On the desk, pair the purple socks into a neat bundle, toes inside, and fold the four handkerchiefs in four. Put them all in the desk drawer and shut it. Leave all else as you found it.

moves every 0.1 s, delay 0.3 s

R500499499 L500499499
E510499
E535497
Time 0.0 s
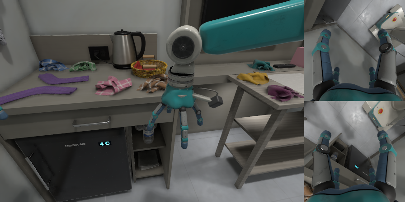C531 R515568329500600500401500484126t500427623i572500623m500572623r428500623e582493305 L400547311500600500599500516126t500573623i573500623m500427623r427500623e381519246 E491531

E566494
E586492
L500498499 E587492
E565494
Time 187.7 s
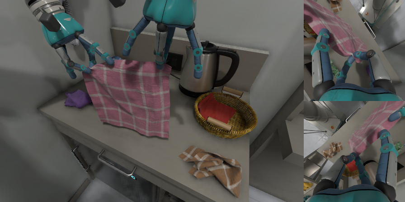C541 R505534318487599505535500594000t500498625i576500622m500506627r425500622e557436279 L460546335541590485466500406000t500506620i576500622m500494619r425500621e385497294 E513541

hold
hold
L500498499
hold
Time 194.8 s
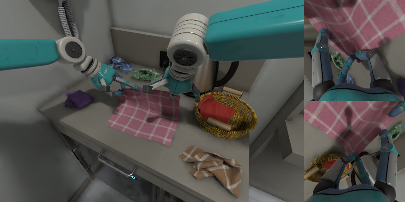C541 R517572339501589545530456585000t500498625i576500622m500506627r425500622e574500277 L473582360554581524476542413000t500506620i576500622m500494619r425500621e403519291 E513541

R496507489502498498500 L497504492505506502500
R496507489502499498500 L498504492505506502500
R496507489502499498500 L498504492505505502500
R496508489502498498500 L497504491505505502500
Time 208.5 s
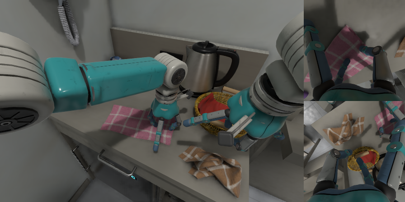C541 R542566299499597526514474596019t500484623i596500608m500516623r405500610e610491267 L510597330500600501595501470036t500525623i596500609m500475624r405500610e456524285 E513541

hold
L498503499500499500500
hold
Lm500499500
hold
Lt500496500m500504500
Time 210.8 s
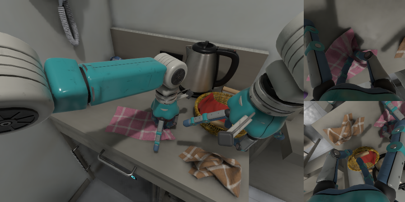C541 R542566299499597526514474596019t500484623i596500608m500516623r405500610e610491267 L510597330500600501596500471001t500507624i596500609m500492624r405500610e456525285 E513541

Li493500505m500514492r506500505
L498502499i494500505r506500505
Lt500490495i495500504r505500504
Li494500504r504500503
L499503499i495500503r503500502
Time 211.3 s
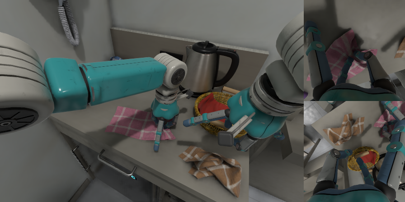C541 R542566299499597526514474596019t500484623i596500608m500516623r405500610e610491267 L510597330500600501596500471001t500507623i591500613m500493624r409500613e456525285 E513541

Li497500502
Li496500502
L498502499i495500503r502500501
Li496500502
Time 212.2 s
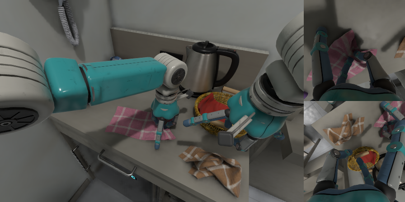C541 R542566299499597526514474596019t500484623i596500608m500516623r405500610e610491267 L510597330500600501596500471000t500506623i580500620m500492624r418500619e456524285 E513541

Li499500500r502500501
Li498500501r502500501
Li498500501
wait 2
L498498499r501500500
L497496499499500499500
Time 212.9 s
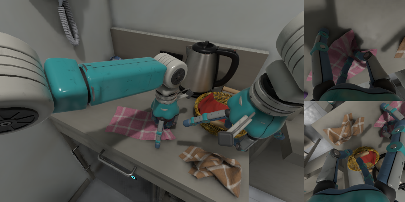C541 R542566299499597526514474596019t500484623i596500608m500516623r405500610e610491267 L510597330500600501596500471000t500506623i577500621m500492624r422500621e456524285 E513541

L496493500r501500500
L496490500499500498500
L495488500499500498500
L494487501499500498500
L494487501498500497500
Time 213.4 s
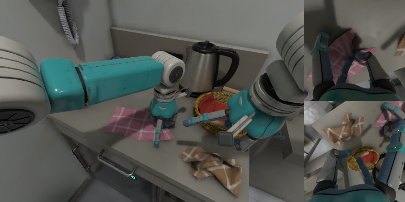C541 R542566299499597526514474596019t500484623i596500608m500516623r405500610e610491267 L510596330501600500596499471000t500506624i576500622m500492624r424500622e454525285 E513541

L493488501498500497500
L492489501499499496500
L490489501499499496500
L489489502499499496500
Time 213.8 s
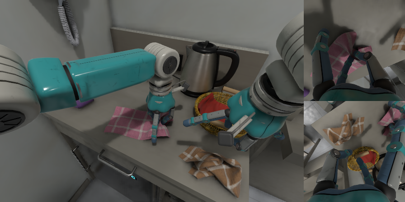C541 R542566299499597526514474596019t500484623i596500608m500516623r405500610e610491267 L507591331505600498595495471000t500506624i576500622m500492624r424500622e449527286 E513541

L489489502499499495500
L490489502498499495500
L488490502498499496500
L488490503499498496500
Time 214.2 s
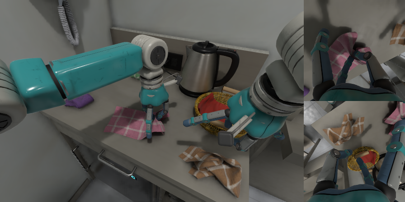C541 R542566299499597526514474596019t500484623i596500608m500516623r405500610e610491267 L504587331510599496595489472000t500506624i576500622m500492624r424500622e443529286 E513541

L488492503499498496500
L488494502499499495500
L487495502499499495500
L488497502499499495500
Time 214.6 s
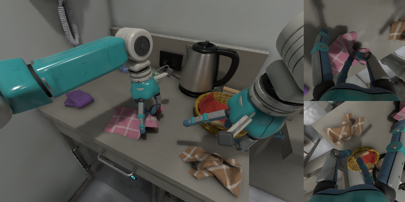C541 R542566299499597526514474596019t500484623i596500608m500516623r405500610e610491267 L499583333517598494595482474000t500506624i576500622m500492624r424500622e437530285 E513541

L488499503499499495500
L488500503498499494500
L488503502498499493500
L487504502499498493500
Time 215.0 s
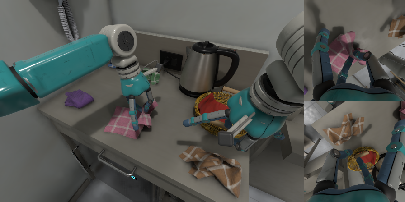C541 R542566299499597526514474596019t500484623i596500608m500516623r405500610e610491267 L493581334525597493594474476000t500506624i576500622m500492624r424500622e431532284 E513541

L487504502499498493500
L487505503498499493500
L487505503498499493500
L487506502499499493500
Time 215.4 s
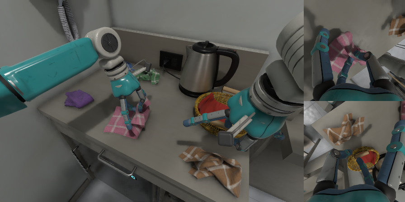C541 R542566299499597526514474596019t500484623i596500608m500516623r405500610e610491267 L488582336535593492591464479000t500506624i576500622m500493624r424500622e426533281 E513541

L488507502499499493500
L489506502498498493500
L489506502499498494500
L489507502499499494500
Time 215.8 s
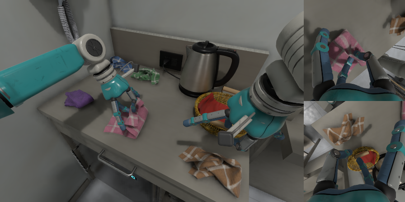C541 R542566299499597526514474596019t500484623i596500608m500516623r405500610e610491267 L483585337545589490587454482000t500506624i576500622m500493624r424500622e422535279 E513541

L490508501499500495500
L491509501499500495500
L492509501499499495500
L493509501500499496500
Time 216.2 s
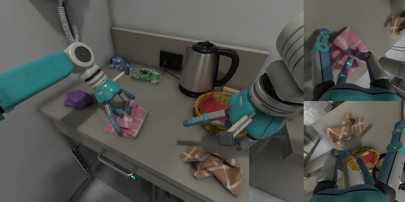C541 R542566299499597526514474596019t500484623i596500608m500516623r405500610e610491267 L478588338554583489582445485000t500506624i576500622m500493624r424500622e420535278 E513541

L494509500500499496500
L495507500499500497500
L496504500499500498500
L498501500
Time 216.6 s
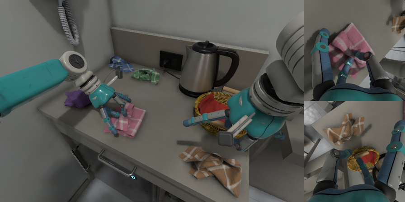C541 R542566299499597526514474596019t500484623i596500608m500516623r405500610e610491267 L475593339560579489578439486000t500506624i576500622m500493624r424500622e419535278 E513541

hold
hold
hold
hold
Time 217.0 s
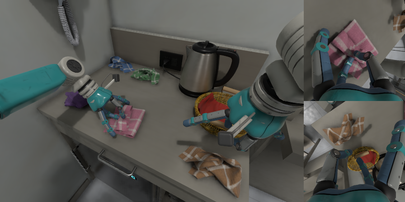C541 R542566299499597526514474596019t500484623i596500608m500516623r405500610e610491267 L473595339563577488576436487000t500506624i576500622m500493624r424500622e419535278 E513541

Lt500492495i501500499m500512493r498500499
Lt500499497i509500495m500504496r491500495
Lt500506499i514500492m500495499r485500491
Lt500509500i515500491m500491500r485500491
Lt500509501i511500492m500490501r489500492
Lt500505501i509500493m500494501r492500494
hold
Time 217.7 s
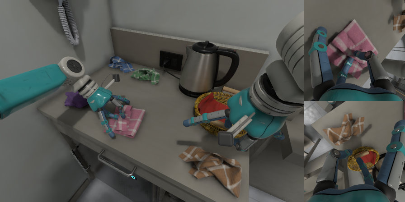C541 R542566299499597526514474596019t500484623i596500608m500516623r405500610e610491267 L473595339563577488576436487001t500508622i583500618m500493622r417500618e419535278 E513541

hold
Lr499500499
hold
Lm500498501
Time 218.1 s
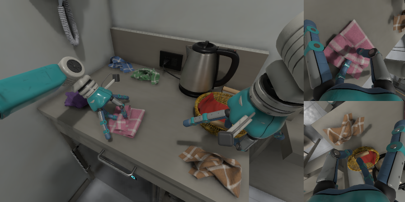C541 R542566299499597526514474596019t500484623i596500608m500516623r405500610e610491267 L473595339563577488576436487017t500516624i596500609m500485623r404500609e419535278 E513541

hold
hold
Lm500498501
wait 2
L497498500
L494497501
L491496501
L490494501
L490493501m500501500
L490492501m500501499
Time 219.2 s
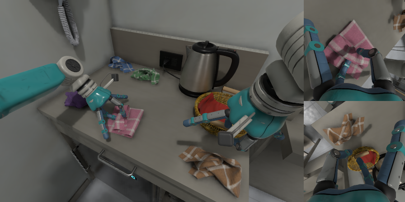C541 R542566299499597526514474596019t500484623i596500608m500516623r405500610e610491267 L472595340563577488576436487019t500516624i597500608m500484624r404500609e419535278 E513541

L492491501500500501500
L495490501501500503500
L497489501501500505500e492498500
L497488501501500506500e492497501
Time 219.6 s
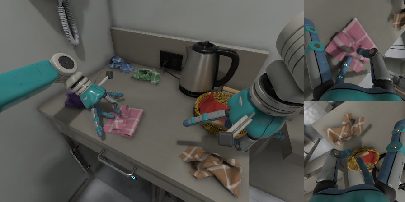C541 R542566299499597526514474596019t500484623i596500608m500516623r405500610e610491267 L467592340563577488576436487019t500516624i597500608m500484624r404500608e416534278 E513541

L498487501502500506500
L498486501502500507500
L498486500501500507500
L498485500501500506500
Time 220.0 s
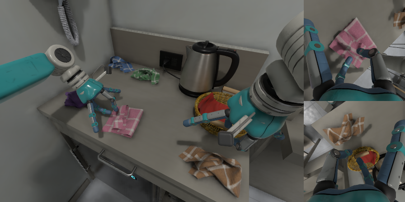C541 R542566299499597526514474596019t500484623i596500608m500516623r405500610e610491267 L465588341557581489580442486018t500516624i597500608m500484623r404500608e413534278 E513541

L499485500501500506500
L500486500501500506500
L500488500501500505500
L500491499501500503500
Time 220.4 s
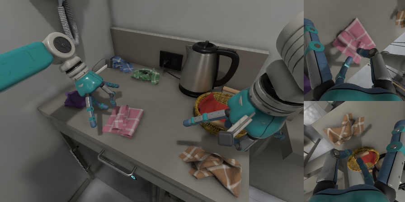C541 R542566299499597526514474596019t500484623i596500608m500516623r405500610e610491267 L464583342549587491585450485018t500516624i597500608m500484623r404500608e411533279 E513541

L500494499
hold
hold
hold
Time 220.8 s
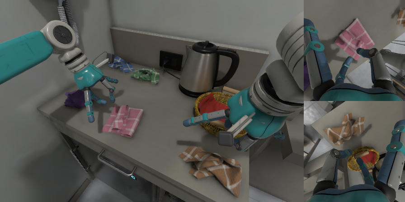C541 R542566299499597526514474596019t500484623i596500608m500516623r405500610e610491267 L464578342542590493589457484018t500516624i597500608m500484623r404500608e410532280 E513541

L502499499501503501500t500508499m500491500
L505499499502506502500t500513499m500486500
L508498498502509502500t500512500
L510498497503511502500
L511499497503513503500
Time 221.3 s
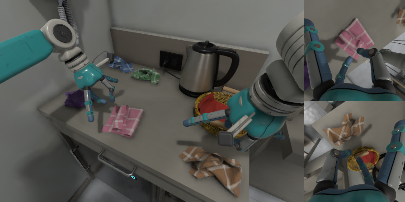C541 R542566299499597526514474596019t500484623i596500608m500516623r405500610e610491267 L464578342541591492589458482021t500518623i597500608m500483623r404500608e410531280 E513541

L511500497504514503500
L510500498504515503500
L510500498504515503500
L510499498504514503500
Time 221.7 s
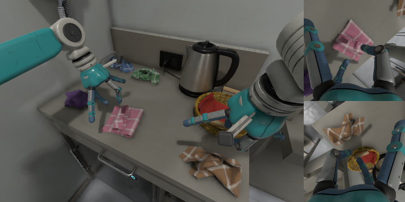C541 R542566299499597526514474596019t500484623i596500608m500516623r405500610e610491267 L468578341537592490587461469044t500529623i597500608m500471623r404500608e413530283 E513541

L509500497504514503500
L508501497504515503500
L508501498504515504500
L508501498504514504500
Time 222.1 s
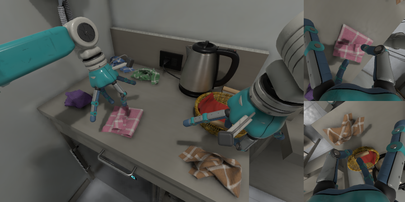C541 R542566299499597526514474596019t500484623i596500608m500516623r405500610e610491267 L473579340530595488578469446045t500529623i597500608m500471623r404500608e416528286 E513541

L507502498504514503500
L506502498504515503500
L506502498504515503500
L506502498504514503500
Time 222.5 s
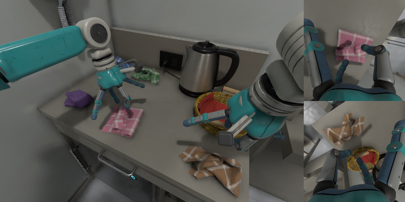C541 R542566299499597526514474596019t500484623i596500608m500516623r405500610e610491267 L476580339521597488565477428045t500529623i597500608m500471623r404500608e419527289 E513541

L505502499504514503500
L504503499504515503500
L504504498504515503500
L504504498504514504500
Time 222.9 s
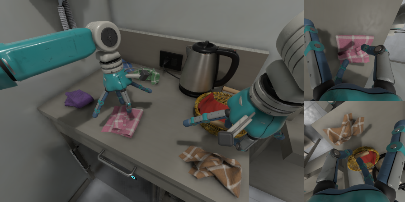C541 R542566299499597526514474596019t500484623i596500608m500516623r405500610e610491267 L479581339514598490548484414045t500529623i597500608m500471623r404500608e422525291 E513541

L503504499504514504500
L502505499504515503500
L501506498504515503500
L501506498503514503500
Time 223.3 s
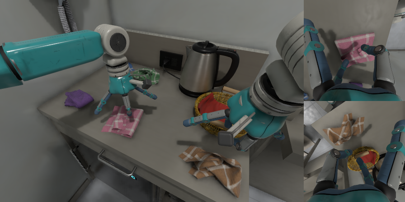C541 R542566299499597526514474596019t500484623i596500608m500516623r405500610e610491267 L481584339507600494528492404045t500529623i597500608m500471623r404500608e424524292 E513541

L501506499503512503500
L500512500502507502500
L499517500501503500500
L499517499
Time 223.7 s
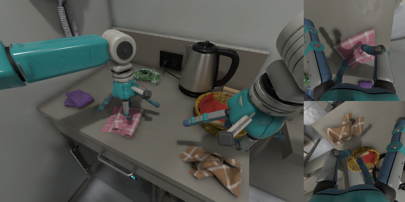C541 R542566299499597526514474596019t500484623i596500608m500516623r405500610e610491267 L481586338502600498509497400045t500529623i597500608m500471623r404500608e426524292 E513541

L500513499
L500507499
hold
hold
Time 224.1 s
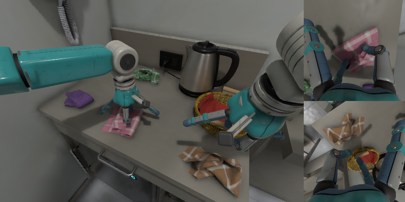C541 R542566299499597526514474596019t500484623i596500608m500516623r405500610e610491267 L481593339500600500499500400045t500529623i597500608m500471623r404500608e428525292 E513541

hold
L498499500
L496499500
L494499500
L492498500e493498502
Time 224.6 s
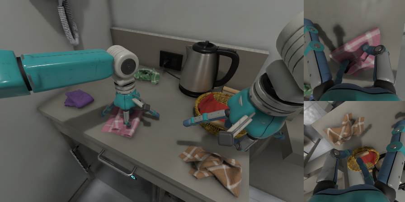C541 R542566299499597526514474596019t500484623i596500608m500516623r405500610e610491267 L481596339500600500499500400045t500529623i597500608m500471623r404500608e429525291 E513541

L491498500
L492498500
L492498500
L491497500
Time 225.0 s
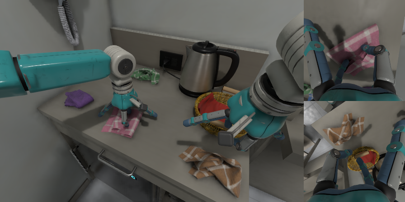C541 R542566299499597526514474596019t500484623i596500608m500516623r405500610e610491267 L479596339500600500499500400045t500529623i597500608m500471623r404500608e426525291 E513541

L491497500
L491497501
L491496501
L492496500
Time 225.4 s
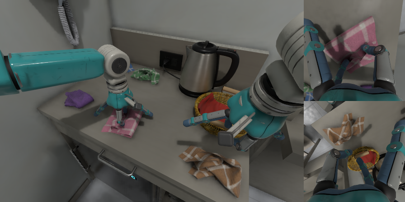C541 R542566299499597526514474596019t500484623i596500608m500516623r405500610e610491267 L475595339500600500499500400045t500529623i597500608m500471623r404500608e423525291 E513541

L492497500
L491498501
L491498501
L491499501
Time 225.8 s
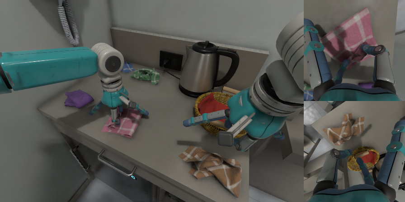C541 R542566299499597526514474596019t500484623i596500608m500516623r405500610e610491267 L471594340500600500499500400045t500529623i597500608m500471623r404500608e420525291 E513541

L491499501
L491498501
L491498501
L491499500
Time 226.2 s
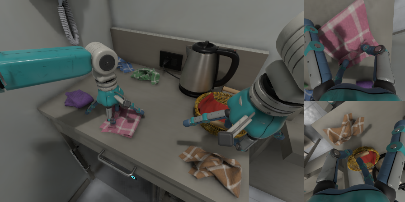C541 R542566299499597526514474596019t500484623i596500608m500516623r405500610e610491267 L467594341500600500499500400045t500529623i597500608m500471623r404500608e417524290 E513541

L491499500
L491498501
L492498501
L493498500
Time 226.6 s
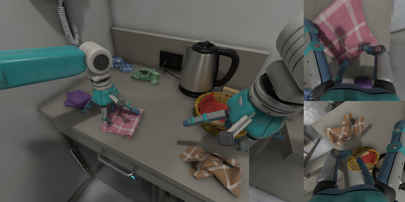C541 R542566299499597526514474596019t500484623i596500608m500516623r405500610e610491267 L463594341500600500499500400045t500529623i597500608m500471623r404500608e414524290 E513541

L494498500
L496498500
L498498500
hold
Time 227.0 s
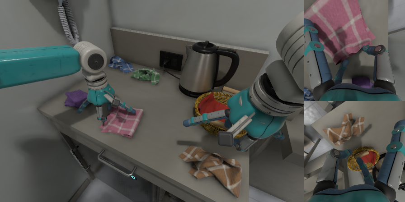C541 R542566299499597526514474596019t500484623i596500608m500516623r405500610e610491267 L460594342500600500499500400045t500529623i597500608m500471623r404500608e412524290 E513541

L500498499
hold
hold
hold
L500494499
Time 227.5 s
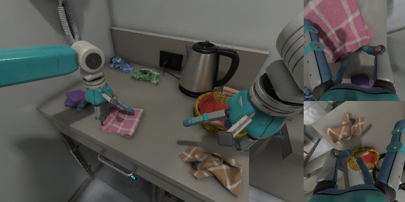C541 R542566299499597526514474596019t500484623i596500608m500516623r405500610e610491267 L459594342500600500499500400045t500529623i597500608m500471623r404500608e411524289 E513541

L501489499
L502486500
L503484500
L505485499500502500500
L509487497500504500500
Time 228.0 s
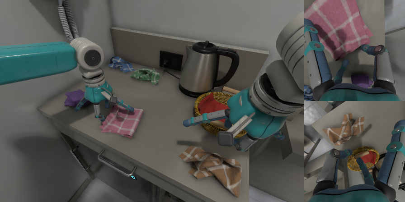C541 R542566299499597526514474596019t500484623i596500608m500516623r405500610e610491267 L459591342500600500499500400045t500529623i597500608m500471623r404500608e410523290 E513541

L512489496500505501500
L516490495500505500500
L518492494500505500500
L519494493500505500500
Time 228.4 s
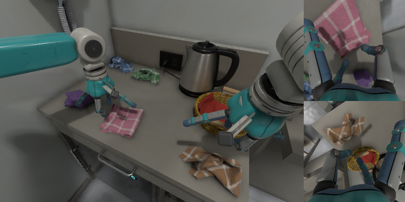C541 R542566299499597526514474596019t500484623i596500608m500516623r405500610e610491267 L462585341500600500495500400045t500529623i597500608m500471623r404500608e410522291 E513541

L517496493500504500500
L513497495
L507498497500501500500
hold
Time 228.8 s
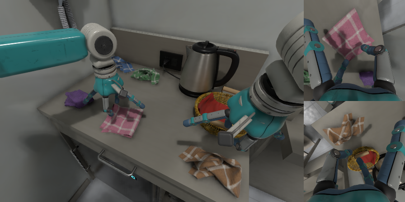C541 R542566299499597526514474596019t500484623i596500608m500516623r405500610e610491267 L470583339500600500488500401045t500529623i597500608m500471623r404500608e414522292 E513541

hold
L500499499500497500500t500504499m500496500
L500499499500494500500t500510499m500490500
L500499500500491500500t500510500
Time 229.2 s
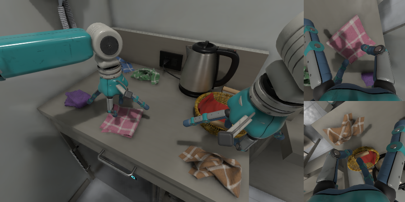C541 R542566299499597526514474596019t500484623i596500608m500516623r405500610e610491267 L473582338500600500486500401045t500529623i597500608m500471623r404500608e416522293 E513541

L500499500500488500500e500500500
L500499499501486500500
L500498500501485500500
L501499499500485500500
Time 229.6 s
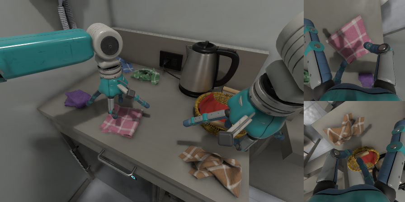C541 R542566299499597526514474596019t500484623i596500608m500516623r405500610e610491267 L473583338500600500495500400060t500537623i597500608m500464623r404500608e417522292 E513541

L501500499500485500500
L500500499500485500500
L500500500500485500500
L500500499500485500500
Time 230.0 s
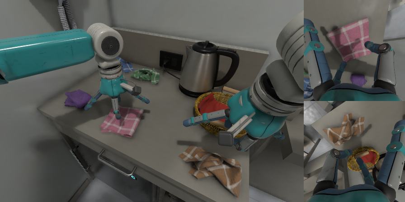C541 R542566299499597526514474596019t500484623i596500608m500516623r405500610e610491267 L473583338500600500520500402066t500540623i597500608m500461623r404500608e417523292 E513541

L501500499500485500500
L501500500500485500500
L500500499500485500500
L500501499501485500500
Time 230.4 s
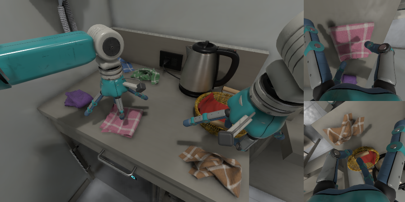C541 R542566299499597526514474596019t500484623i596500608m500516623r405500610e610491267 L473583338499600500542500409066t500540623i597500608m500461623r404500608e419525290 E513541

L500501499501485500500
L500501499500485500500
L501501499500484500500
L501502499500485499500
